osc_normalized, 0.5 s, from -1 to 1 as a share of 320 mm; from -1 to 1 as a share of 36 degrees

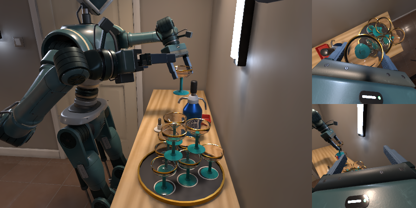R 418 -396 480, 68 73 -7, 71 -64 28, 110. L 461 -54 367, 40 -25 -88, -55 -84 -1, 91. Base. Camera 531 -945 588, -19 91 -37, 98 20 -1

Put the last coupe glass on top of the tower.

[0.000, 0.000, 0.000, 0.000, 0.000, 0.000, -1.00, 0.047, -0.366, 0.026, 0.010, 0.008, -0.281, -0.54, 0.000, 0.000, 0.000]
